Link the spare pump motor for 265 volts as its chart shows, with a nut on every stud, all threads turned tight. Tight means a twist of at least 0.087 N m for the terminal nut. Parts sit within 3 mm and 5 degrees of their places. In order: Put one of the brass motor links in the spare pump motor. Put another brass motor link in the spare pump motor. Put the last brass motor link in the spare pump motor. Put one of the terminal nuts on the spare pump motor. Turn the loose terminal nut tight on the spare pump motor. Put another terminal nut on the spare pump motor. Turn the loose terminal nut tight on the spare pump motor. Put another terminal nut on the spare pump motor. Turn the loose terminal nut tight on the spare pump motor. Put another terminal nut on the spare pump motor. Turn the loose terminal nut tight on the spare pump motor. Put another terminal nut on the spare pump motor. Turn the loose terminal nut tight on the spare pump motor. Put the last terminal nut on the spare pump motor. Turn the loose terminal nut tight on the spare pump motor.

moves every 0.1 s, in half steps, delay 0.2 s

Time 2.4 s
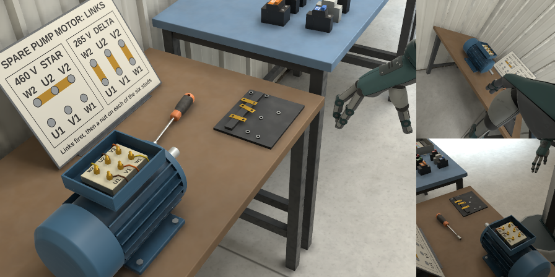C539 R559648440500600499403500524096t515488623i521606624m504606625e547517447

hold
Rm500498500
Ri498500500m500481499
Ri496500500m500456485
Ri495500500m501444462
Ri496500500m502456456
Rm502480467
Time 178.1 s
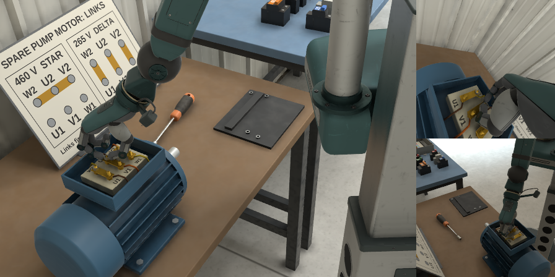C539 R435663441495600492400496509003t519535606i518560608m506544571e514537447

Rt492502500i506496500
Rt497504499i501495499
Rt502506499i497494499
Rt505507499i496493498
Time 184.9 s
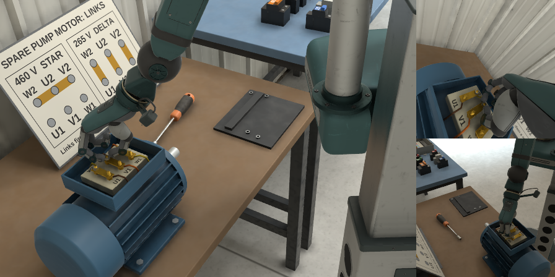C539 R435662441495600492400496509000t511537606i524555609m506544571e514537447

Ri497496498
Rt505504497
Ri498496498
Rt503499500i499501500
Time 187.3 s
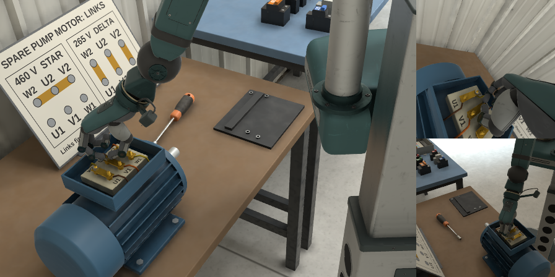C539 R435663441495600492400496509000t517536606i520556609m506544571e514537447

Rt502497499i499505499
Rt500497499
Rt496498500i503503500
Rt492500500i507500500
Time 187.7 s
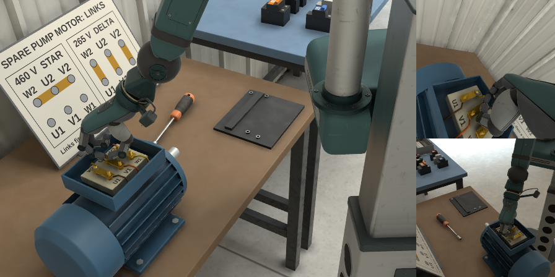C539 R435663441495600492400496509001t519535605i519558608m506544571e514537447

Rt490502500i509497500
Ri507496500
Rt497504500i502495500
Rt502506499i497494499
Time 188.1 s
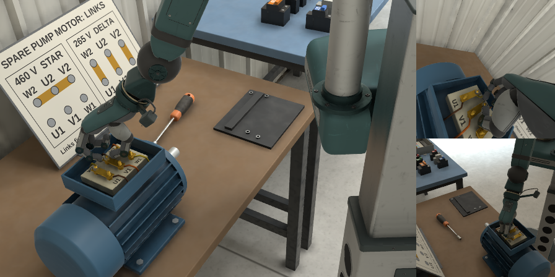C539 R435663441495600492400496509003t512534605i525560608m506544571e514537447

Rt505507499i496493498
Rt505505499i496495498
R500500500t505504499
hold
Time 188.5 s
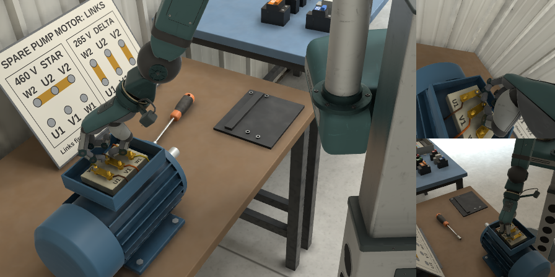C539 R435663441495600492400496509000t510538605i525554608m506544571e514537447

Rt505504498i497497498
Ri497497498
Rt506504497i497497498
Ri497496498
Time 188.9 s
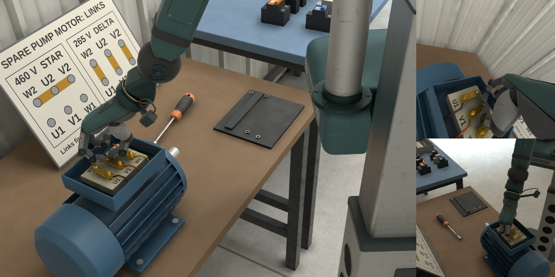C539 R435663441495600492400496509000t512537606i524555609m506544571e514537447

Rt505504497
hold
Rt502499499i499501499
Rt502498499i499504499
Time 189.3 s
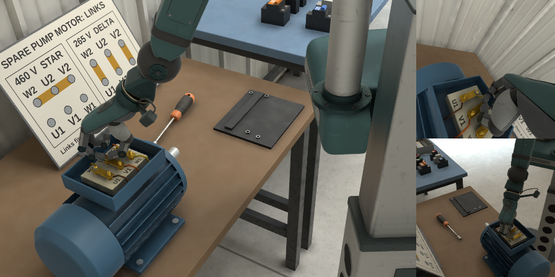C539 R435663441495600492400496509000t517536606i520556609m506544571e514537447

Rt501497499i499505499
Rt498498500i502504500
Rt493499500i505501500
Rt490501500i508498500
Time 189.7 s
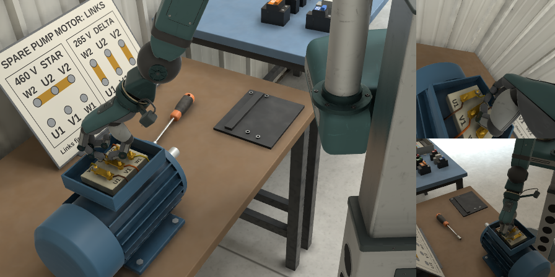C539 R435663441495600492400496509002t519535605i519559608m506544571e514537447

Rt491502500i508496500
Rt495503500i504495500
Rt501505500i499494499
Rt504507499i496493498
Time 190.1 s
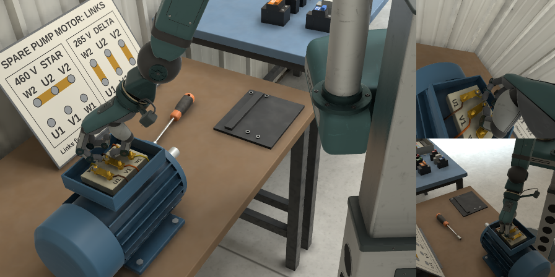C539 R435663441495600492400496509002t510535605i526559608m506544571e514537447

Rt505505499i496494498
Ri497497499
Rt504504498
Rt505503498i497497498
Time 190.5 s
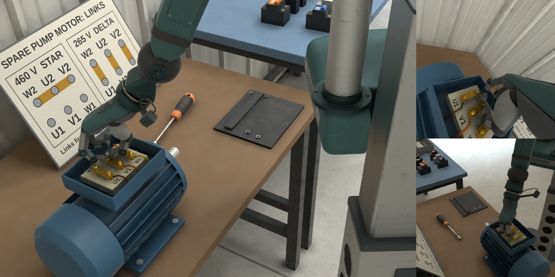C539 R435663441495600492400496509000t510538606i526554608m506544571e514537447

Ri497497498
Rt506504498i497497498
Rt505504497i496497497
Rt505505497
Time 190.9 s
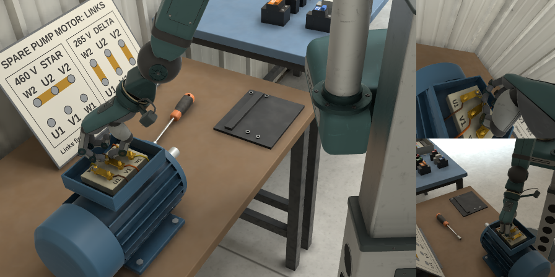C539 R435663441495600492400496509000t513537606i523555609m506544571e514537447

hold
Rt501500500i499500500
Rt501498499i499503500
Rt501497499i499505500
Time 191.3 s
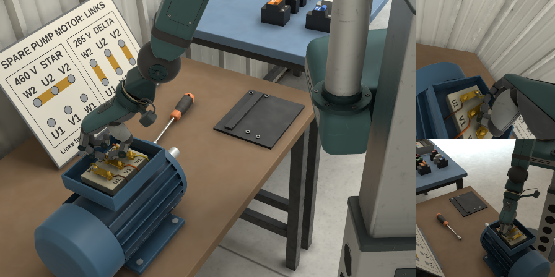C539 R435663441495600492400496509000t518536606i519557608m506544571e514537447

Rt500497499i501504500
R500500500t496499500i505502500
Rt492501501i508498500
Rt490502501i509496500
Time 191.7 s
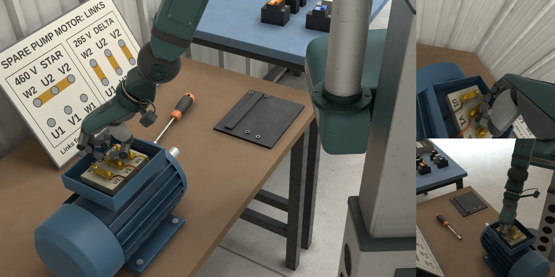C539 R435663441495600492400496509004t519534605i518561608m506544571e514537447

Rt493502500i505496500
Rt498504499i500495499
Rt503506499i497494499
Rt505507499i496493498
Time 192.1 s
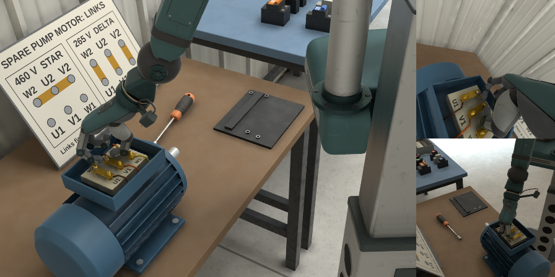C539 R435663441495600492400496509001t509535606i528558608m506544571e513537447

Rt505504499i497496499
hold
Rt505503498i497497498
Rt506504498i497497498
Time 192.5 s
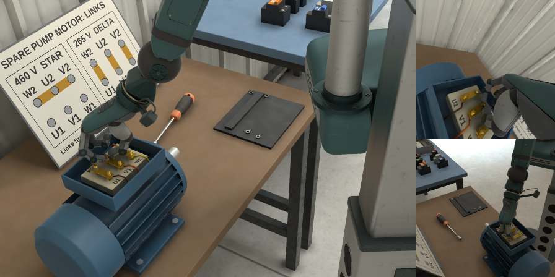C539 R435663441495600492400496509000t510538606i525554608m506544571e514537447

Rt506504498i497497498
Rt506504497i497497497
Rt505504497i497497497
Rt505504497
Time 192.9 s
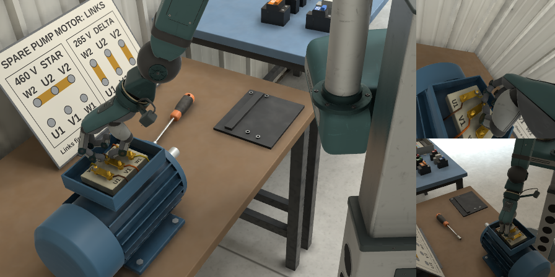C539 R435663441495600492400496509000t514536606i522555609m506544571e514537447

Ri499496498
Rt502499500i499501500
Rt501498500i499504500
Rt500497500i499505500
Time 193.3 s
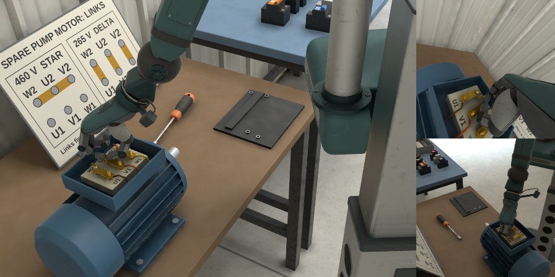C539 R435663441495600492400496509000t518536605i519557608m506544571e514537447

Rt497498500i503504500
Rt493499500i507500500
Rt490501500i509497500
Rt492502500i507496500
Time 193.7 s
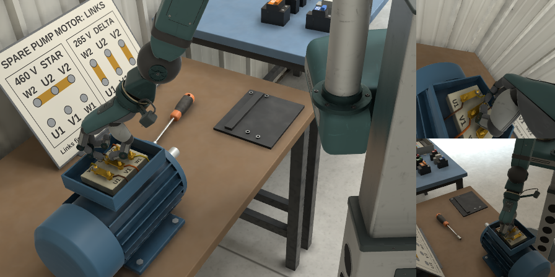C539 R435663441495600492400496509004t518534605i519561608m506544571e513537447

Rt496503500i502495499
Rt502506499i498494498
Rt505507499i496493498
Rt505505499
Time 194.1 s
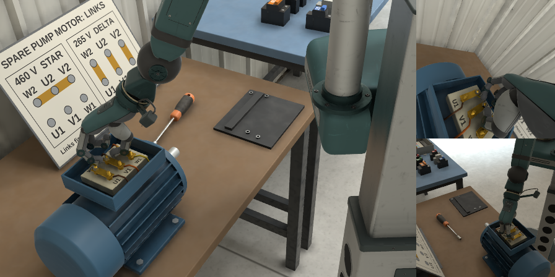C539 R435663441495600492400496509001t509535605i528557608m506544571e513537447

Ri497497499
Rt504504498
Rt505503498i497497498
Ri497497498
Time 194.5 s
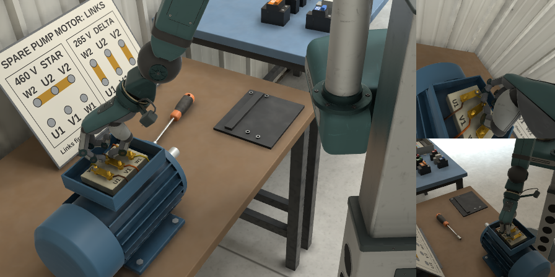C539 R435663441495600492400496509000t511538606i525554608m506544571e514537447

Rt506504497i497497498
Ri497497498
Rt504505497i497496498
Rt503505498
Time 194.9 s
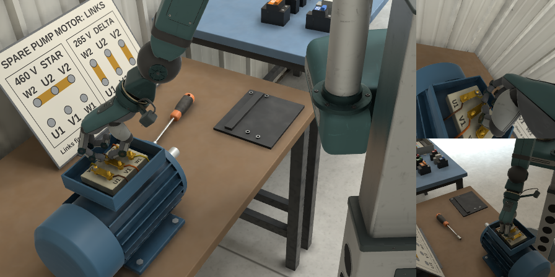C539 R435663441495600492400496509000t515536607i522556609m506544571e514537447

Rt502499499i499501499
Rt502498499i499504499
Rt502497499i500505499
Rt498498500i501504500
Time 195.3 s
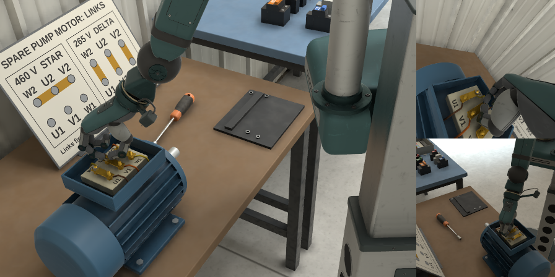C539 R435663441495600492400496509000t518536606i518557609m506544571e514537447

Rt494499500i505501500
R500500500t491501500i508498500
Rt491502500i509496500
Rt495503500i505496500
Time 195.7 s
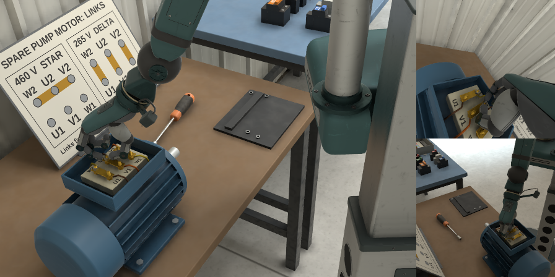C539 R435663441495600492400496509004t517534605i520561608m506544571e513537447

Rt500504500i500495500
Rt504506499i496493498
Rt504506499i495493498
Rt504504499i497496499
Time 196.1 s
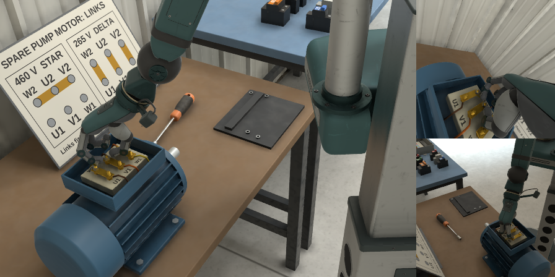C539 R435663441495600492400496509000t509537605i528557608m506544571e513537447

hold
Rt504504498
Ri498497498
hold
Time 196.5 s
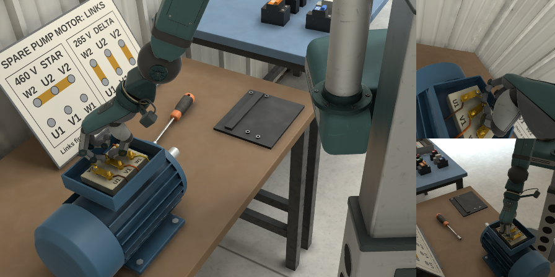C539 R435663441495600492400496509000t511538606i525554609m506544571e514537447

Rt504504498
Ri498497498
hold
hold
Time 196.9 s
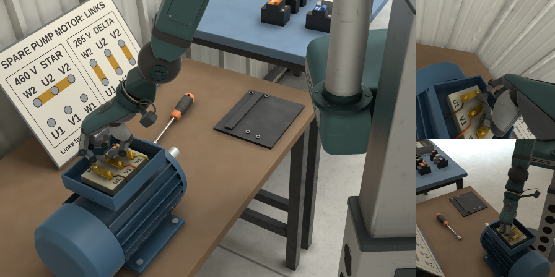C539 R435663441495600493400496509000t512537606i524555609m506544571e514537447

Rt499498499i501502499
Rt497497499i502504499
hold
Rt497499500i503502500
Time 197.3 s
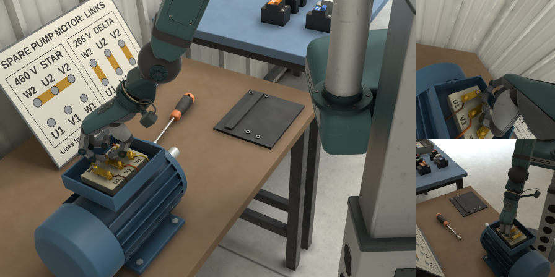C539 R435663441495600493400496509000t514537606i523555609m506544571e514537447

Rt497500500i503500500
Rt497501500i503499500
Ri502498500
Rt500503500i499497500
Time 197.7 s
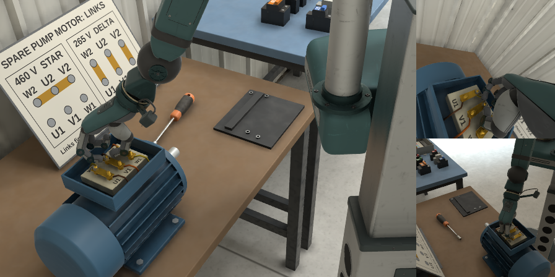C539 R435663441495600492400496509002t510535605i526559608m506544571e513537447

Rt503505500i496494499
Rt505507499i495493498
Rt505504499
Rt505504499i498497499
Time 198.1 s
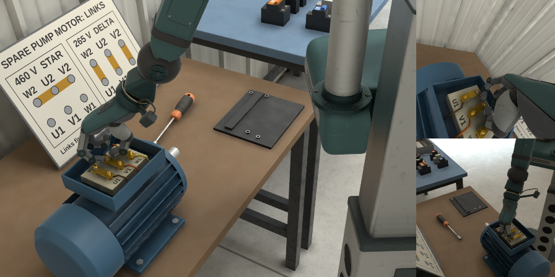C539 R435663441495600492400496509000t509537605i527555608m506544571e513537447

hold
hold
hold
hold
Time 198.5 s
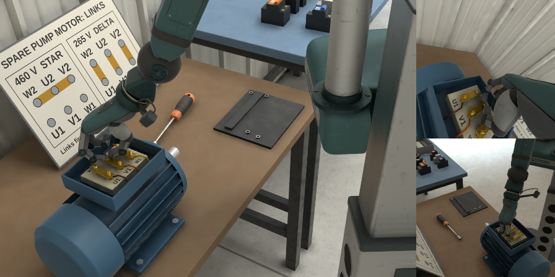C539 R435663441495600492400496509000t510538606i525554609m506544571e514537447

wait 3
Rt504504498
Rt501501499i501500499
Rt499498499i503503499
Ri503504499
Rt501497499i500505500
Rt505497500i496504501
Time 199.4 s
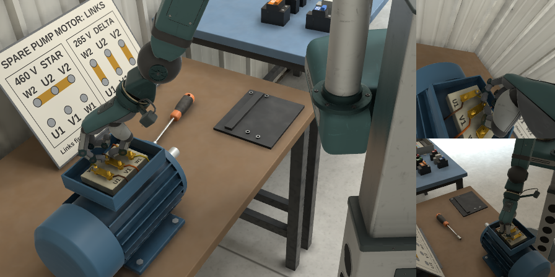C539 R435663441495600492400496509000t510537605i526556608m506544571e513537447

Rt508497500i493503500
Rt501500500i499500500
Rt499500500i501500500m500500501
Rt501498501i498502500m500499502
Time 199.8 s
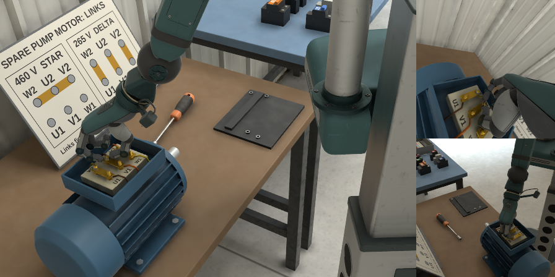C539 R435663441495600492400496509004t515534605i522561608m506544571e513537447

Rt504497502i495502500m500499503
Rt504497501
R501500503499502502500
Ri499500500
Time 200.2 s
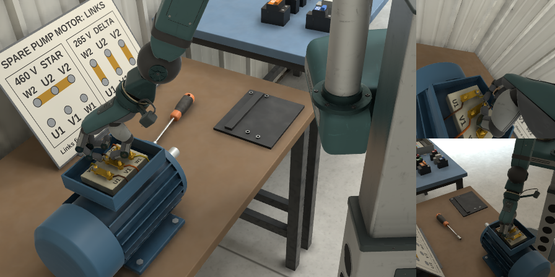C539 R435663441495600492400496509005t516532606i520562608m506543574e513537447

hold
hold
Rt500505500i500495500
hold
Ri500495500
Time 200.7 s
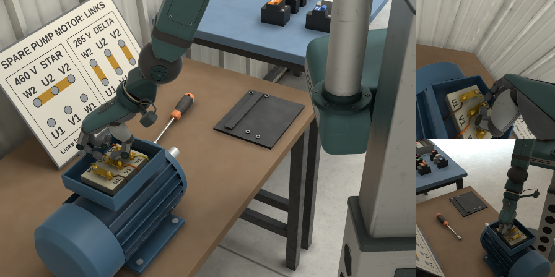C539 R435663441494600492401495510006t517531606i518562608m506543574e513538447

R500498500i500495500
Rt500497500i500499500
Rt501500499i501497498m500500499
Rt501501498i501497497m500500497
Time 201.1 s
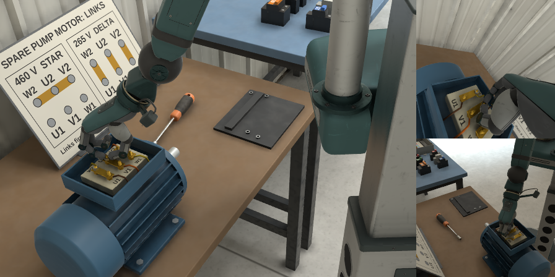C539 R435663441494600492401495510000t517535607i518557609m506543574e513537447

Rt501503499i501496498
Rm500500497
Rt500503499i500496498m500500497
Rt500504498i501495497m500500497
Rt500505498i501494497m500500497
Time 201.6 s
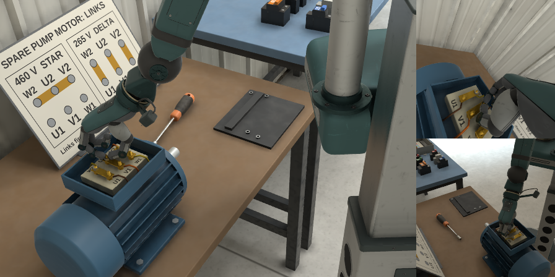C539 R435663441494600492401495510000t518535606i519556608m506543571e514537447

Rm500500497
Rt500506498i501493497
Rt500507497i501492496m500501498
Rm500501498
